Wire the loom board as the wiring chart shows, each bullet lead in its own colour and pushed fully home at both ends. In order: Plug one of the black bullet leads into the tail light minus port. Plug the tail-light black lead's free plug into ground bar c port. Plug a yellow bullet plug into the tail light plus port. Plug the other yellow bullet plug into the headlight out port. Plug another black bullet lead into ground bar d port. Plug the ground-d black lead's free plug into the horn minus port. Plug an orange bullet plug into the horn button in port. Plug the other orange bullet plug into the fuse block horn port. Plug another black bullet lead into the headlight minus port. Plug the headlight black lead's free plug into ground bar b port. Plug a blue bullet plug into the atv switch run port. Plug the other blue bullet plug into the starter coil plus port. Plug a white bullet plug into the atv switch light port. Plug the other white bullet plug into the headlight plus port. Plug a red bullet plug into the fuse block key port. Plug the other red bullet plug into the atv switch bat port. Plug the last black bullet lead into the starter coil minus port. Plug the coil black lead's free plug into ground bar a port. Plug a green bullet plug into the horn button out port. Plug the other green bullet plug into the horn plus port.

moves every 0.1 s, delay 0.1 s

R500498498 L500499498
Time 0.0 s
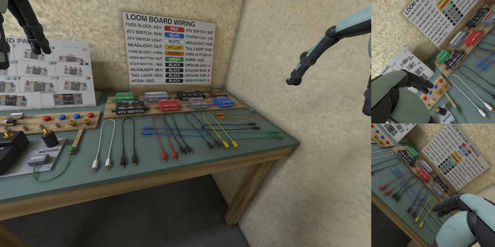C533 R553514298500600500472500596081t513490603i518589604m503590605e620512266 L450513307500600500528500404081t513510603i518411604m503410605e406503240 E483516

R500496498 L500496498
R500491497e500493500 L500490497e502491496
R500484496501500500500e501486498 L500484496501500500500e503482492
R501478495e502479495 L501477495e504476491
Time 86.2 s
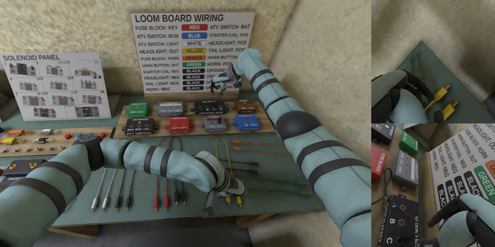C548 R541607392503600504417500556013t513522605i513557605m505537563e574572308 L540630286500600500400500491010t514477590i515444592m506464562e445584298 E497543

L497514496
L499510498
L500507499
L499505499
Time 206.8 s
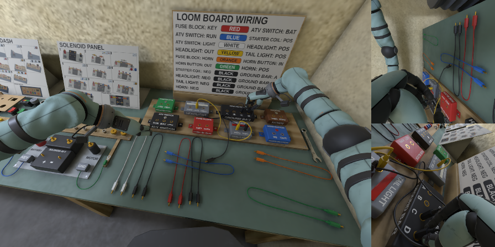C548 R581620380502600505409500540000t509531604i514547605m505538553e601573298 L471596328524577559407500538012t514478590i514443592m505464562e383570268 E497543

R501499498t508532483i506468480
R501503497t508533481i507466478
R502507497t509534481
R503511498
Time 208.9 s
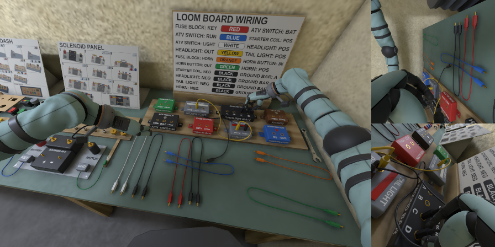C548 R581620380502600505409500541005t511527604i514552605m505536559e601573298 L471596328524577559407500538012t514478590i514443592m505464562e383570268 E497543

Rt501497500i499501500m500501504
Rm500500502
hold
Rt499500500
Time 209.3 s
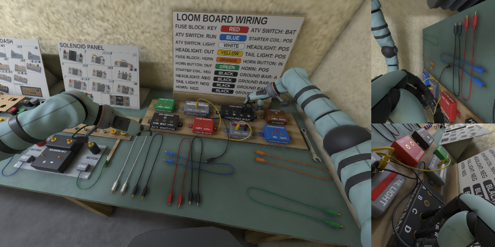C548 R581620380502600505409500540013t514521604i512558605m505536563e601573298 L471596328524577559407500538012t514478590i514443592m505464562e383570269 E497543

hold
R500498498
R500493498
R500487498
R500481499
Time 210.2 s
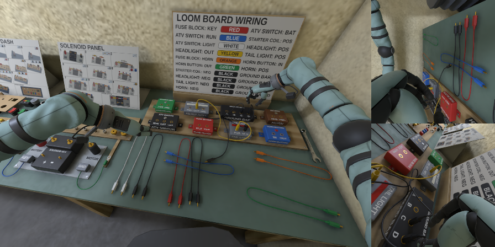C548 R581609380502600505409500541012t513522604i512557605m505536562e604569298 L471596328524577559407500538012t514478590i514443592m505464562e383570269 E497543

R500494499
hold
hold
hold
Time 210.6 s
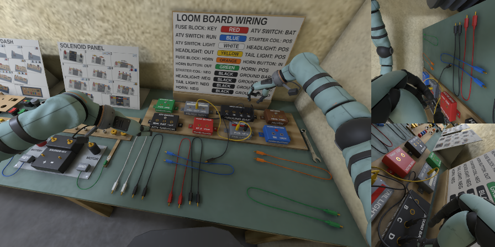C548 R581607380502600505409500540012t513522604i512557605m505536562e604567298 L471596329524577559407500538012t514478590i514443592m505464562e383571269 E497543

Re495505502
Re491511503
Re489513503
Re488512503
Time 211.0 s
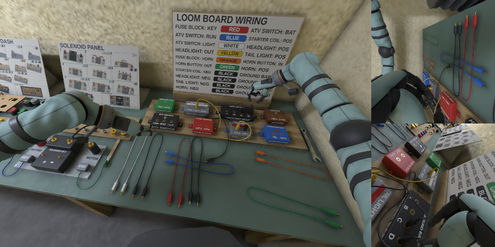C548 R581607380502600505409500540012t513522604i512557605m505536562e603569299 L471596328524577559407500538012t514478590i514443592m505464562e383570269 E497543

Re488510504
hold
hold
L501498499500501500500
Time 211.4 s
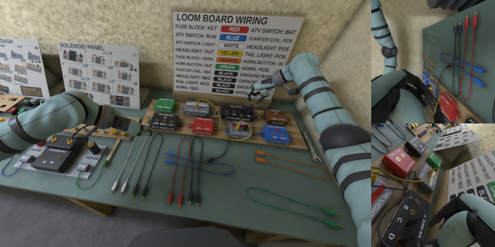C548 R581607380502600505409500540012t513522604i512557605m505536562e599574299 L471596328524577559407500538012t514478590i514443592m505464562e383570269 E497543

L505499499498506503500t500499499i500502499
L511500498495512505500t500493497i501507497m500500498
R500498499 L520502498494515506500t500498499i500503499m499500500
L529505498494515506500t500492498i501507498m500500498
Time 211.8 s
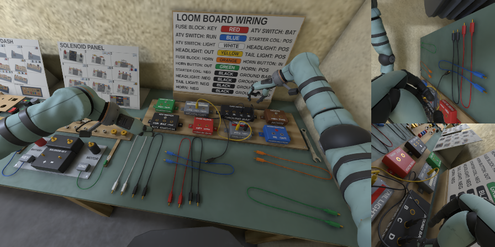C548 R581607380502600505409500540012t513522604i512557605m505536562e599573299 L474596328527581552413498549007t514475589i515447590m505464561e386570273 E497543

L537508496494515506500t500503502i499497502m500500501
L543510495494515506500
L546513495495514506500
L546514495495513506500
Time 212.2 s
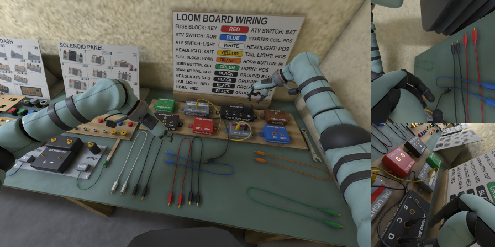C548 R581607380502600505409500540012t513522604i512557605m505536562e599573299 L491601326530588538427496568008t514476590i515446591m505464562e400570287 E497543

L546515494495513505500i500499500
L545517495495513505500
L544519495495513505500
L543521495495514506500
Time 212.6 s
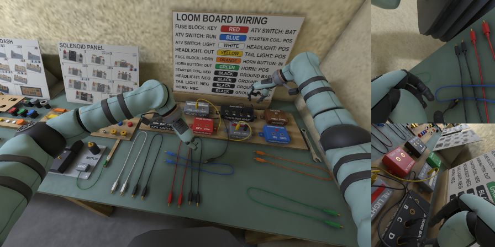C548 R581607380502600505409500540012t513522604i512557605m505536562e599573299 L512609324528593524443496582010t514477591i514444592m505464562e422572299 E497543

L539522496495514506500
L534523496495513505500
L525525497496510503500
L515524497498506502500
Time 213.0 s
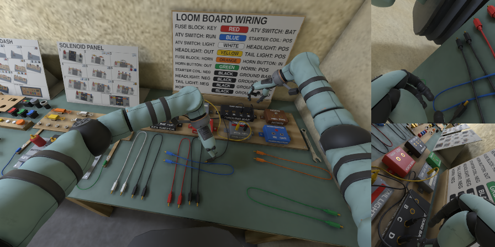C548 R581607380502600505409500540012t513522604i512557605m505536562e599573299 L528620322523597510461500592010t514477591i514444592m505464562e447573302 E497543

L506514498
L501504499501501500500
L499499499
hold
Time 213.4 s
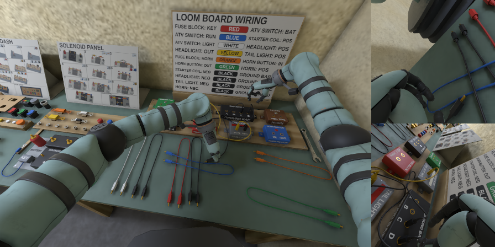C548 R581607380502600505409500540012t513522604i512557605m505536562e599573299 L531626322522597508465500594010t514477591i514444592m505464562e456576301 E497543

hold
hold
L498498499
R498498498
L498499499
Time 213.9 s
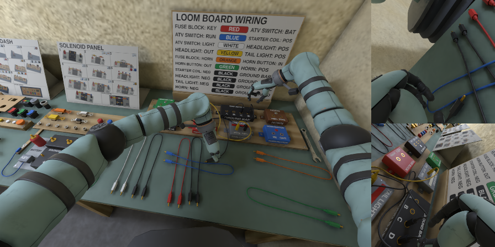C548 R581607380502600505409500540012t513522604i512557605m505536562e599573299 L531626322522597508465500594010t514477591i514444592m505464562e456576301 E497543

hold
hold
hold
L496508498500499500500
L493518498
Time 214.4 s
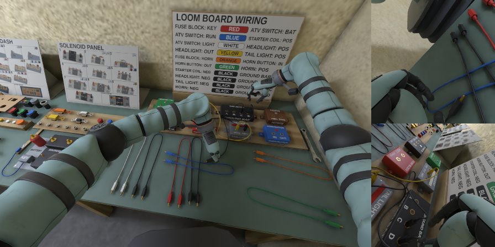C548 R581607380502600505409500540012t513522604i512557605m505536562e599574299 L531626322522597508465500594010t514477591i514444592m505464562e456576301 E497543

L493519498
L496514498
L498510499
L498506499
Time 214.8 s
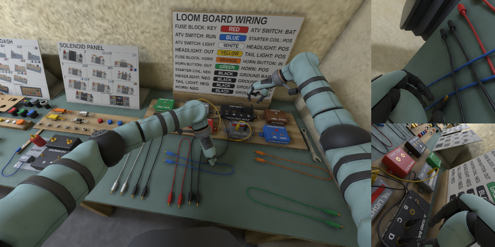C548 R581607380502600505409500540012t513522604i512557605m505536562e599574299 L529634322522597508464500593010t514477591i514444592m505464562e455580299 E497543

L498503500
L498501502
L497500504
L497499504
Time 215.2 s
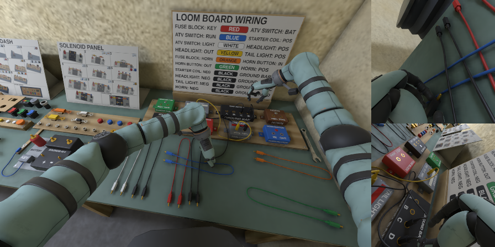C548 R581607380502600505409500540012t513522604i512557605m505536562e599574299 L528637323522597508464500593011t514477591i514444592m505464562e456581298 E497543

Li500501500
hold
L499500497
L500501496
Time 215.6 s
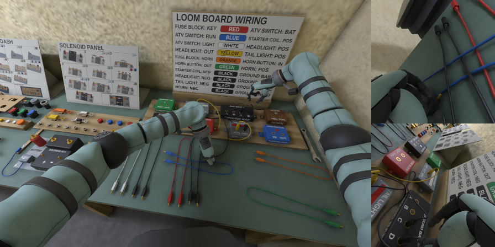C548 R581607380502600505409500540012t513522604i512557605m505536562e599574299 L528637324522597508464500593011t514477591i514444591m505464562e457581299 E497543

hold
L499501498
hold
hold
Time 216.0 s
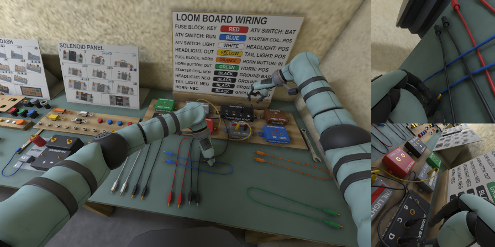C548 R581607380502600505409500540012t513522604i512557605m505536562e599574299 L528637323522597508464500593010t514477591i515446590m505464562e457581298 E497543

Lt500497500i500501502
Lt500495500i500503502
L498501498i500504501
Li500504501
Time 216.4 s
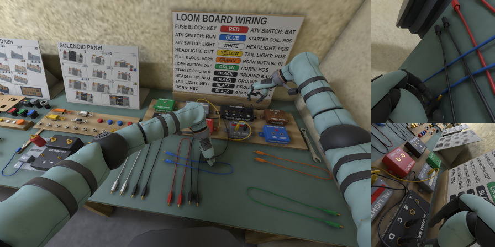C548 R581607380502600505409500540012t513522604i512557605m505536562e599574299 L528637323522597508464500593006t514474591i515447591m505464562e457581299 E497543

Lt500498500i500505501
Lt500498500i500500501
Li500499500
Lt500497500
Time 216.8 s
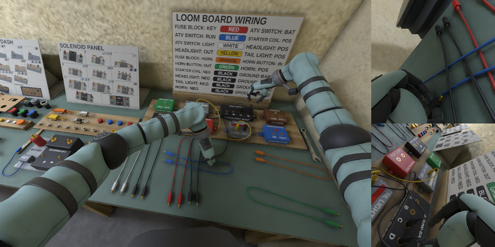C548 R581607380502600505409500540012t513522604i512557605m505536562e599574299 L528637323522597508464500593003t514472591i515448592m505464562e456581299 E497543

R499498499 Lt500496499
Li500499501
Lt500500499i500501500
Lt501497498i501504499m500500499
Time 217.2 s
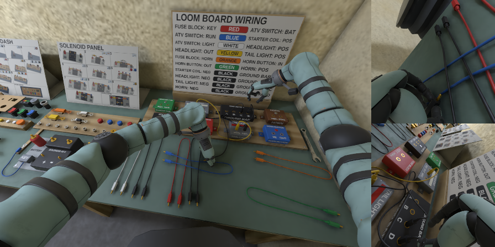C548 R581607380502600505409500540012t513522604i512557605m505536562e599573299 L528637323522597508464500593001t514469591i515447591m505464562e456581299 E497543

Lt501494496i501507497m500500497
Lt501493496i501508497
Li501507498m500500497
Lm500500497
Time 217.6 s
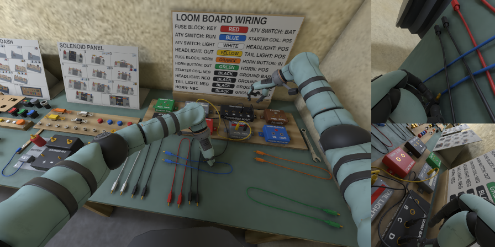C548 R581607380502600505409500540012t513522604i512557605m505536562e599574299 L528637323522597508464500593000t515468589i515448590m505464560e456582299 E497543

L498499500
Lm500500497
hold
hold
Lm500500498
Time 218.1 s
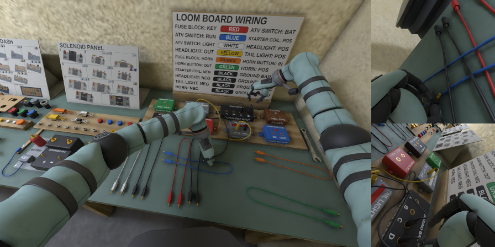C548 R581607380502600505409500540012t513522604i512557605m505536562e599573299 L528637323522597508464500593000t515468589i515448590m505464556e457581299 E497543

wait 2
Lm500499498
L499499499
L499497499
L499495499
L499491499
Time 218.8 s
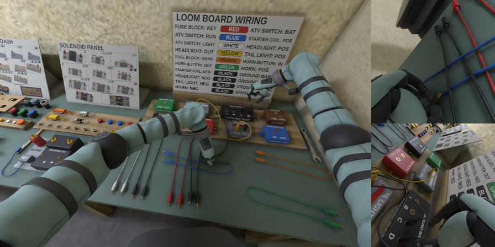C548 R581607380502600505409500540012t513522604i512557605m505536562e599573299 L528637323522597508464500593000t515468589i515449590m505463553e456581299 E497543

L499489498
L499492498
hold
hold
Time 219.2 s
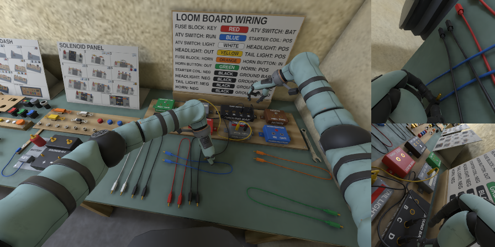C548 R581607380502600505409500540012t513522604i512557605m505536562e599574299 L528634323522597509464500593000t515468589i515449590m505463553e455580299 E497543

hold
R495489494495502505500 L499486499503498496500t501489494i502511494m500500501
R489480488490503509500 L499475500505495492500t502484490i503516491
R481478480489503511500 L499472501507494489500t502483490
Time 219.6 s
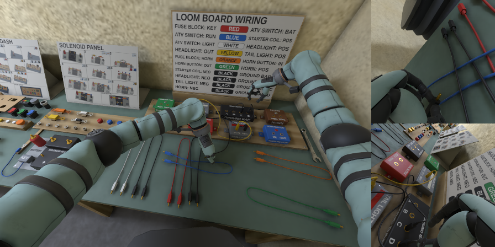C548 R579604378497600500409497542012t513522604i512557605m505536562e599573299 L528630323526596512462499593000t515468589i515449590m505463553e453580299 E497543

R474480472488504511500 L500473502508493487500i503516490e474500500
R471483468489504511500 L502474504508493487500m500500499
R469486466490503511500 L503475505508493487500t503484490
R468489465490502510500e508517487 L503478505508493486500i502517489
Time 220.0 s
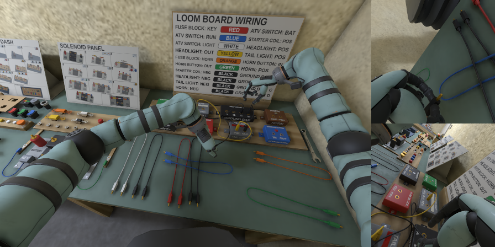C548 R568597366481597485413491548012t513522604i512557605m505536562e603576296 L530619326541587526452496588000t514467589i516449591m505463553e442580300 E497543

R467490465490502510500e506517488 L503480506508494486500
R466492465490503510500 L502483507508494487500
R466495465489503510500 L502486506508493487500
R466497464489502511500 L503489504508493486500
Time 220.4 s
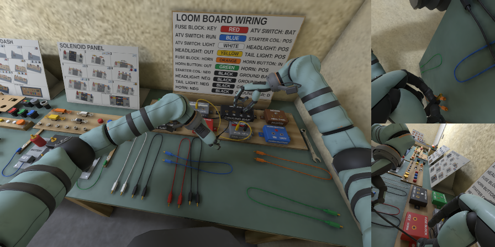C548 R554593351467590472417486553012t513522604i512557605m505536562e608583289 L532610330554574541443496582000t515467589i516449591m505463553e435584297 E497543

R467500465489502511500 L502492503508493486500
R470505469490502509500 L501496502508493487500
R474509475493502507500 L500499501508493488500
R484506485496501504500 L499500500505496492500
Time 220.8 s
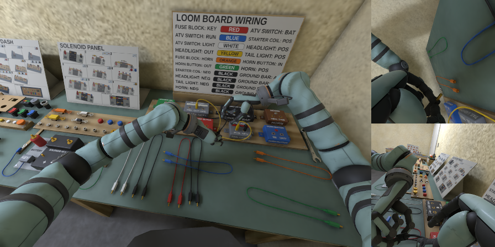C548 R540594337455580461421484558012t513522604i512557605m505536562e609590283 L533608332562556555434499575000t515467589i516449591m505463552e431593292 E497543

hold
hold
hold
hold
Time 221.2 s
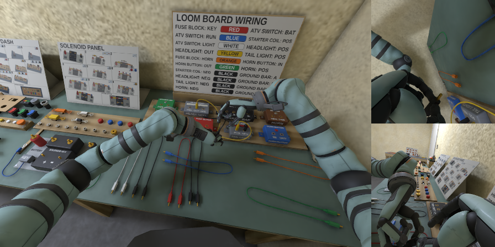C548 R538595335452578459421483559012t513522604i512557605m505536562e609593280 L533608332563552558432500573000t515467589i516449591m505463552e430597288 E497543

hold
L499498497
hold
hold
hold
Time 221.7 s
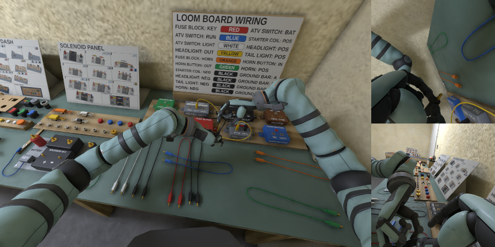C548 R538595335452578459421483559012t513522604i512557605m505536562e609593281 L533608332563552558432500573000t515467589i516449591m505463552e430597288 E497543

R497503497506497500500
R496507494511495499500
R494510492509496499500e493514494
R493512492505497500500
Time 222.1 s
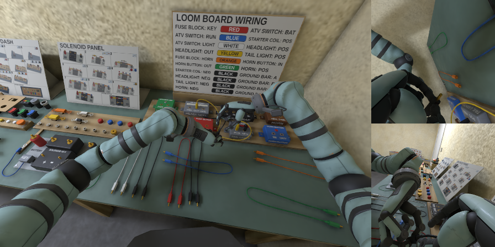C548 R537598334455582465419478554012t513522604i512557605m505536562e608595279 L533608332563552558432500573000t515467589i516449591m505463552e430597288 E497543

R493511494502499500500
R495508495
hold
R498500498
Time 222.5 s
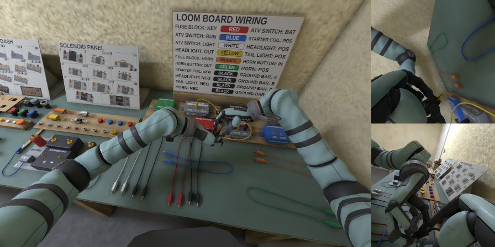C548 R535602332455583466418477552012t513522604i512557605m505536562e606600277 L533607332563552558432500573000t515467589i516450591m505463552e430597288 E497543

hold
hold
hold
Rm499500501
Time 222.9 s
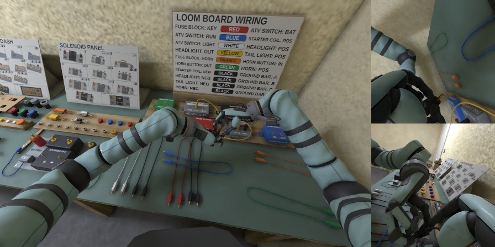C548 R535603332455583466418477552012t513522604i512557605m505536562e606600277 L533607332563552558432500573000t515467589i516450591m505463552e430597288 E497543

Rt499502500i500497500
R498499497t500504500i501495500m500500501
R496499497i501494500
R497499497t500504500i501494500
Rt500503500i500495500
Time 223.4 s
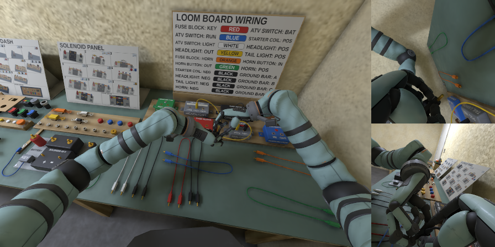C548 R534603331455583466418477552006t513526604i513552606m505536562e605600277 L533607332563552558432500573000t515467589i516450591m505463552e430597288 E497543

Rt500503500i500495500
Rt500504500i500499499
Ri500500499
Rt500502500i501495499
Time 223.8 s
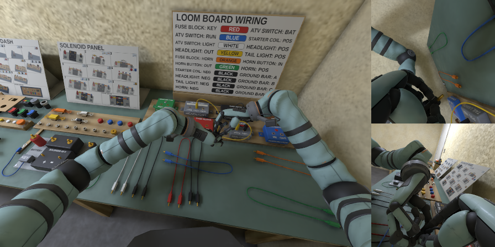C548 R534603331455583466418477552002t513528604i513550606m505536562e606600276 L533607332563552558432500573000t515467589i516450591m505463552e430597288 E497543

Rt500506498i501489498m500500499
Rt501510496i503485495m500500497 Lt504484491
Rt501512496i503484495
Rm500500497
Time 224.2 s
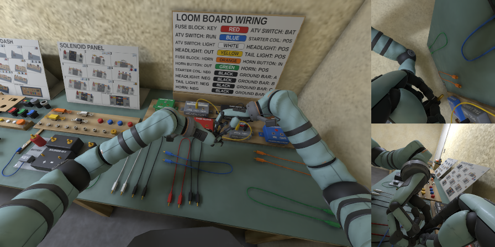C548 R534603331455583466418477552001t513529604i514548606m505536560e606600276 L533607332563552558432500573000t515467589i516449591m505463552e430597288 E497543

Rm500500497
L499499500
Rt501512496i502484494m500500497
hold
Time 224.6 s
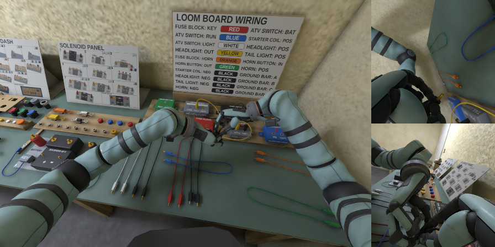C548 R534603331455583466418477552000t513529604i515548606m505536557e606600276 L533607332563552558432500573000t516467589i516449591m505463552e430597288 E497543

hold
Rm500500498 Lt503485492i503517488
hold
Lt502488495i502515491
